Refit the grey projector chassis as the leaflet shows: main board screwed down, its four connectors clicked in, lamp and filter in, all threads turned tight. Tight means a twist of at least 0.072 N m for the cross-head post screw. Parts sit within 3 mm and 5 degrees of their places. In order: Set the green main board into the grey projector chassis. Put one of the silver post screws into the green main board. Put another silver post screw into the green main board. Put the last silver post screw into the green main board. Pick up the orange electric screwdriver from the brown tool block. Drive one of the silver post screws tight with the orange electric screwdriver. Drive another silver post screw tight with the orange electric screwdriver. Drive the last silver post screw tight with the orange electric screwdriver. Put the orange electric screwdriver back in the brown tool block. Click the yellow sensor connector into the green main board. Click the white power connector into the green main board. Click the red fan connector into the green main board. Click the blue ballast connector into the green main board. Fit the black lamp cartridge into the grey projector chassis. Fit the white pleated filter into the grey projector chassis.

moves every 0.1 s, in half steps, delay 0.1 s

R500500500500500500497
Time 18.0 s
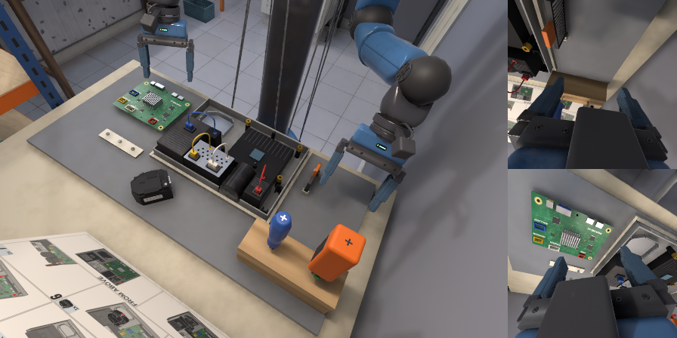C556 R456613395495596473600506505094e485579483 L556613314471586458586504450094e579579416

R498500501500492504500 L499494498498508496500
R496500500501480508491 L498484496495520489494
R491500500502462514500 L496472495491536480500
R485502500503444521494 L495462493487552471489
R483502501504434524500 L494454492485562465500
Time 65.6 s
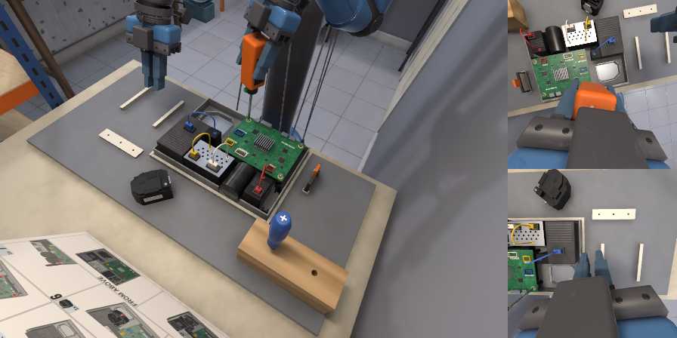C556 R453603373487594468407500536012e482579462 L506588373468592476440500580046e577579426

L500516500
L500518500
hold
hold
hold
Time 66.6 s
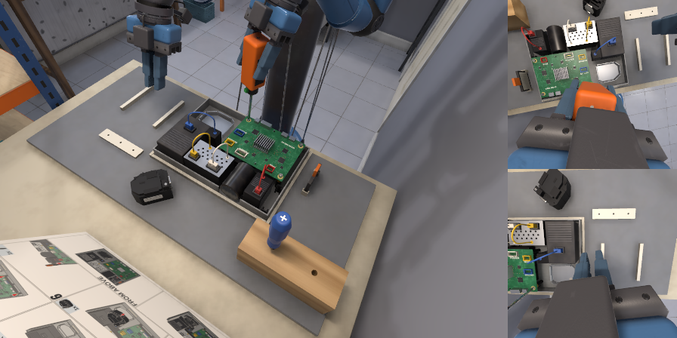C556 R454603373487594468407500536012e483580462 L506588373468591475438500579046e578580427

hold
hold
L499512498502494499500
L499504498502486499500
L499482498502488499500
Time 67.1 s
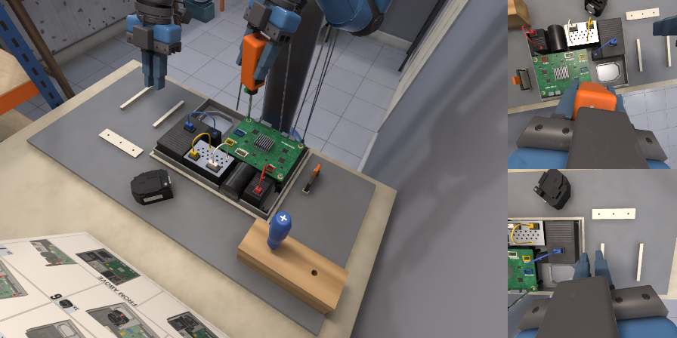C556 R454603373487594468407500536012e483580462 L506588373469591474436500577046e578580427

L507460495502492499500
L540464476500488500500
L576486453500480500500
L590496442500476500500
L594498441499476498500
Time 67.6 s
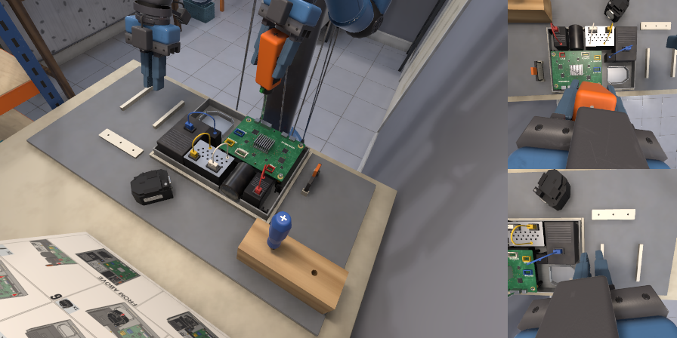C556 R453603373487594468407500536012e482580462 L519583363474592470424500565046e578579425

L592500442499476498500
L583500446500478500500
L558506463499484498500
L533512481497490499500
L515508494
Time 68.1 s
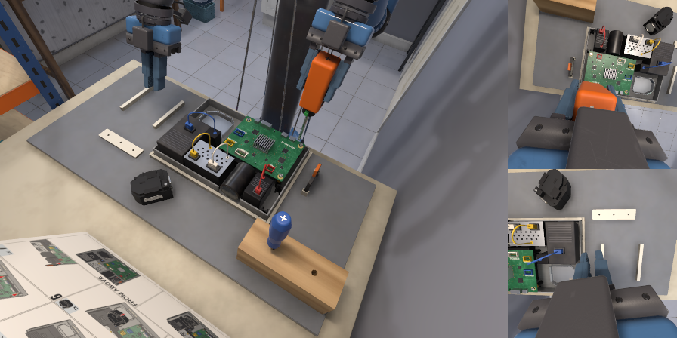C556 R453603373487594468407500536012e483580462 L537584352479592466415500552046e581580425

L504500498500498500500
hold
L500498500
L501498502
L502500505
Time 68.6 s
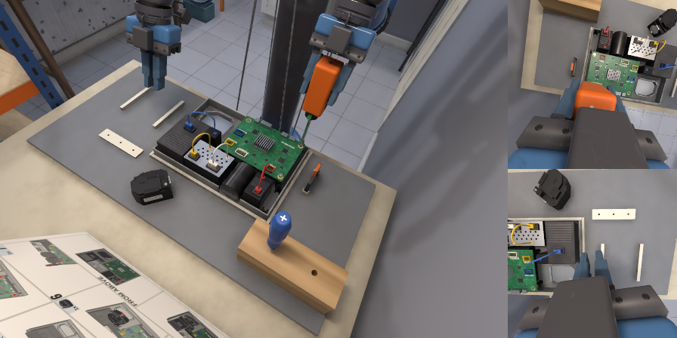C556 R453603373487594468407500536012e483580462 L538585351480592466414500551046e582580426

L504504509
L503508507
L502510504
L501510502
L501510502
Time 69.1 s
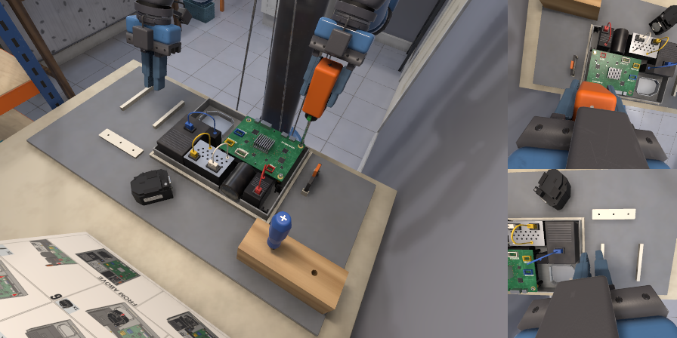C556 R453603373487594468407500536012e482580462 L539587352480591465414500551046e583580428

L501514502
L500518500
hold
L499520498502502499500
hold
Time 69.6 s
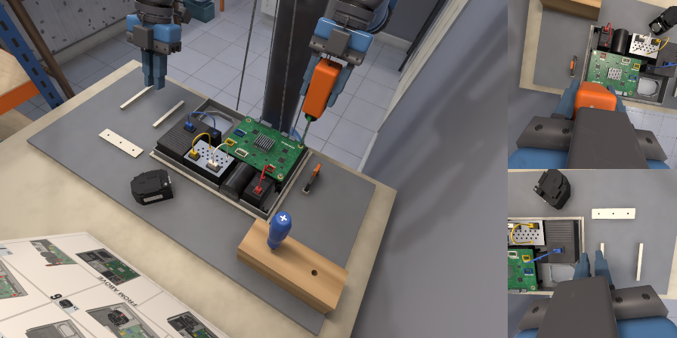C556 R454603374487594468407500536012e483579462 L539587353480591464414501551046e584580429

hold
hold
hold
hold
hold
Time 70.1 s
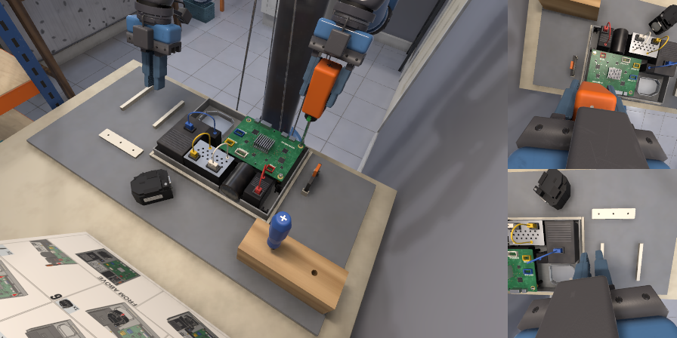C556 R454603374487594468407500536012e483580462 L539587352480591464414501551046e584580429

hold
hold
L502518499
hold
hold
